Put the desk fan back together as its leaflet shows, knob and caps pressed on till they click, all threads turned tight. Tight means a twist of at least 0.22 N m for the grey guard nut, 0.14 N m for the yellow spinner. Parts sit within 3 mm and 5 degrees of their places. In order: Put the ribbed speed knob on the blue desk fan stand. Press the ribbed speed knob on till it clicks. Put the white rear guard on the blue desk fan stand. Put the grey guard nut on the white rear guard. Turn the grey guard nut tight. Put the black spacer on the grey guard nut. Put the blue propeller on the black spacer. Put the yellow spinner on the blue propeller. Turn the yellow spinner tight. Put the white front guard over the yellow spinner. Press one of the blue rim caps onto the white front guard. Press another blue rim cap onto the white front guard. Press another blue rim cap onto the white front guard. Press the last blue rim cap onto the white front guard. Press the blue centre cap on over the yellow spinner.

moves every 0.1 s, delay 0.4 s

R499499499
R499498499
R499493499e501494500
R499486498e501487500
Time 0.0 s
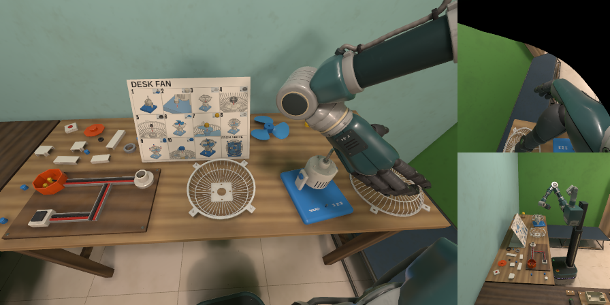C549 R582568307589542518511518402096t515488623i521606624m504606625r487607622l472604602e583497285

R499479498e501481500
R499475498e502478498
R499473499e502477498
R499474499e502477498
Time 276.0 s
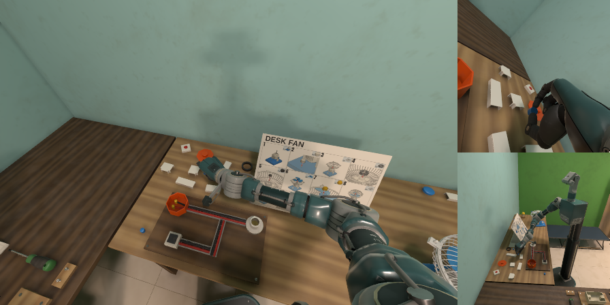C549 R480661363478586546433452557004t518534606i519560608m507545562r490543556l478542551e580615291

R518491488
R509496493
R503498497
hold
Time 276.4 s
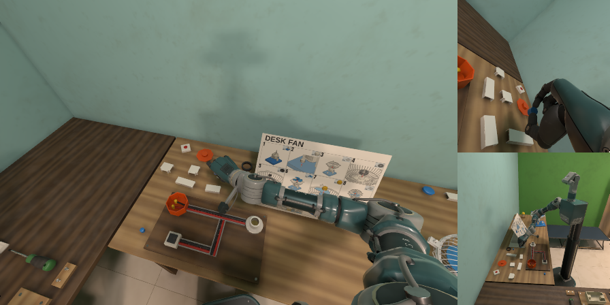C549 R492650355481586548432453557004t518534606i519560608m507545562r490543556l478542551e594607287

hold
hold
B500500497
B500499490
B500498480
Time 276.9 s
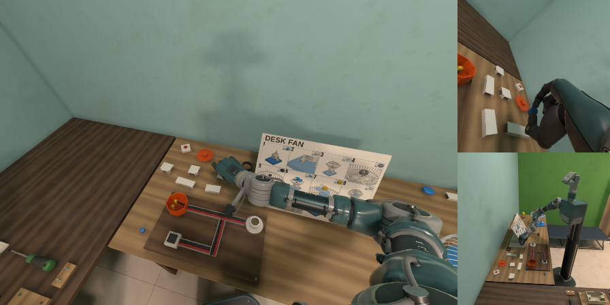C549 R495649354481586547432454557004t518534606i519560608m507545562r490543556l478542551e597605286

B500498468
B500497457
B500496447
B500495439
B500495432
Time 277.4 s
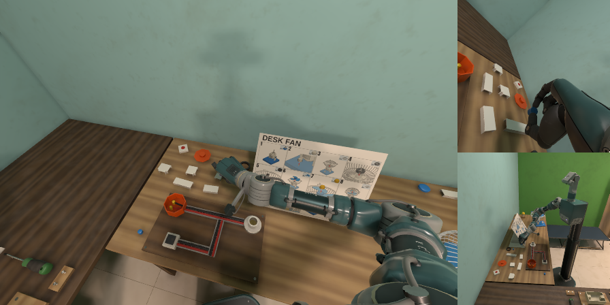C549 R495649354481586547432454557004t518534606i519560608m507545562r490543556l478542551e598605284

B500495426
B500495421
Rt501507497i501492495 B500494417
B500494414
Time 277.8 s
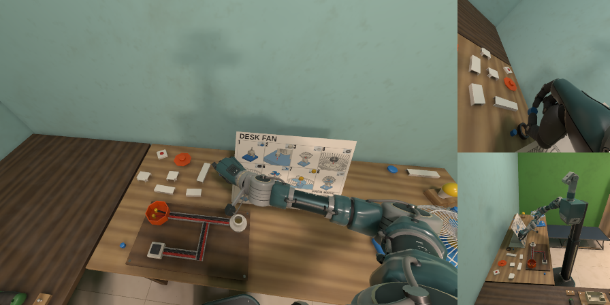C549 R495650354481586547432454557004t518534606i519560608m507545562r490543556l478542551e597605285

B500493414
B500494415
B500494419
B499495423
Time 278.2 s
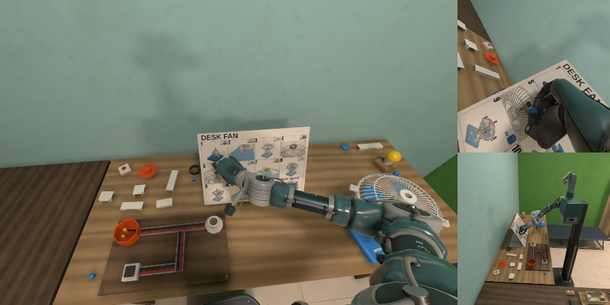C549 R495649354481586547432454557004t518534606i519560607m507545562r490543556l478542551e599605283

B499495428
B500495435
B501496443
B500496452
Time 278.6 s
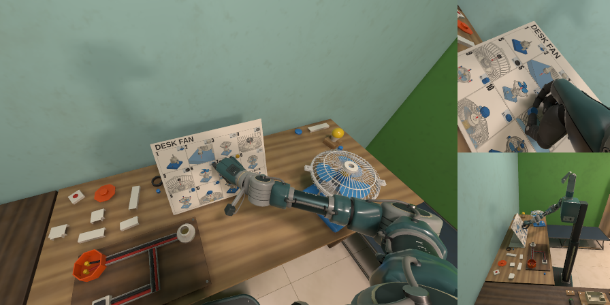C549 R495650354481586547432454557004t518534606i518560607m507545562r490543556l478542551e599605283

B500497462
B500498473
B500499484
hold
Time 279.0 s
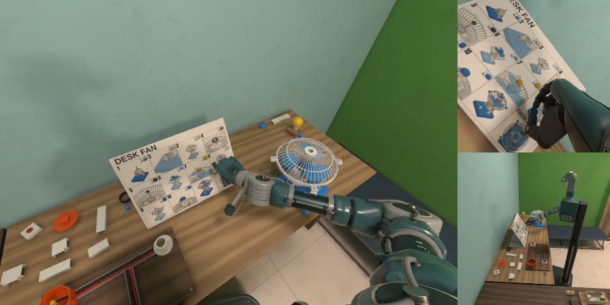C549 R495650354481586547432454557004t518534606i518560607m507545562r490543556l478542551e598605284

hold
hold
hold
hold
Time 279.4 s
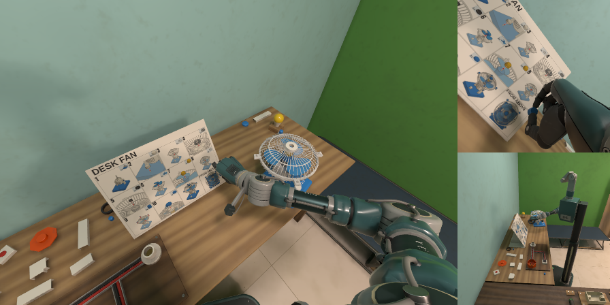C549 R495650354481586547432454557004t518534606i518560607m507545562r490543556l478542551e597605286

R509491496
R520483492
R533474489500500499500
R541471486500501497500
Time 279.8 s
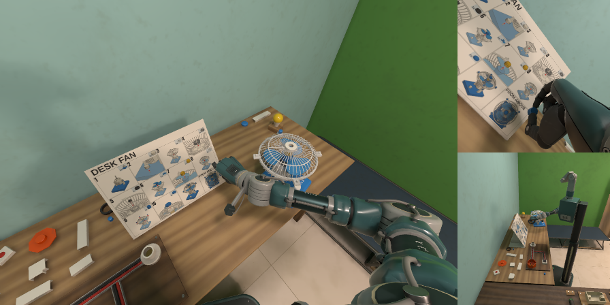C549 R495650354481586547432454557004t518534606i518560607m507545562r490543556l478542551e597605286

R547469486500501494500
R548471485499501492500
R549471486499501491500
R547473487498499490500
